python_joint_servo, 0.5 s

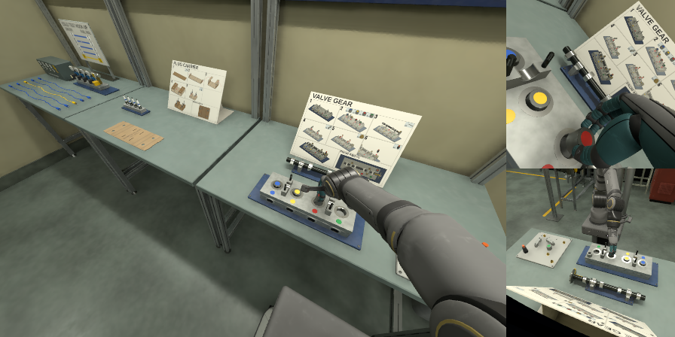R joints -13 2 15 119 -26 26 38, 452 182 85, 0 1 -100, 99 16 0, 23, tips 13 22 104, 20 56 105, 5 58 105. Torso joints 452. Base. Camera 10 199 596, 61 34 -71, 49 -87 0
arm.servo_j([-0.227, 0.036, 0.255, 2.072, -0.446, 0.456, 0.663])
arm.gripper.move(0.023)
arm.move_thumb(0.013, 0.022, 0.104)
arm.move_index(0.020, 0.056, 0.105)
arm.move_middle(0.005, 0.058, 0.105)
torso.move(0.452)
base.move(0.000, 0.000, 0.000)

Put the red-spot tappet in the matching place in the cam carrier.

arm.servo_j([-0.224, 0.038, 0.254, 2.074, -0.443, 0.451, 0.651])
arm.gripper.move(0.008)
arm.move_thumb(0.013, 0.033, 0.101)
arm.move_index(0.020, 0.052, 0.104)
arm.move_middle(0.005, 0.051, 0.102)
